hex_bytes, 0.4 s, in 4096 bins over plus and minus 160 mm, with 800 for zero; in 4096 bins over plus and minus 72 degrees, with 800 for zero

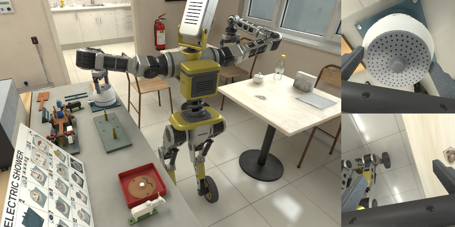R 398 456 1481, 0 100 0, 94 0 35, 110. L -420 583 1204, 0 100 0, -17 0 -99, 109. Base. Camera 697, 0 54 84, 100 1 0

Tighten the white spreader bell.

8008008008008008000008048027FA8087F985E000800800800
